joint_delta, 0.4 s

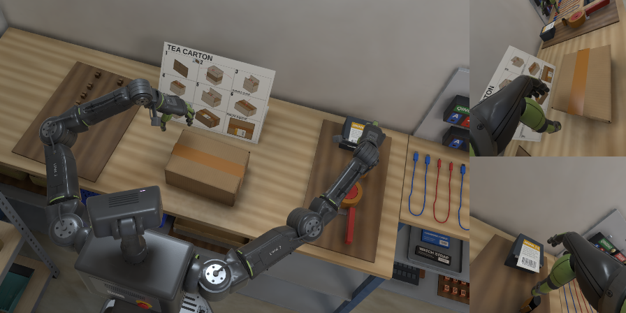R joints 88 42 -47 26 64 -51 -16, 710 -558 168, 33 -5 -94, 93 -16 34, 96, tips 15 -12 123, 24 106 124, 6 106 125, -10 40 67, -21 38 60. L joints 99 34 -71 91 94 -78 7, 513 72 219, -1 1 -100, -61 79 1, 72, tips 15 -3 125, 21 -90 126, 4 -90 125, -12 -91 121, -27 -93 108. Torso joints 306. Base. Camera -359 -306 1582, 51 10 -85, 30 -95 7

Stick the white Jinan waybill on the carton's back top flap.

R441541511595502531547475t500518502i500484502m500487500r501500499l501500500 L500500500500500500501500t499500500i500500500m499501500r500500500l500500500 B500500500
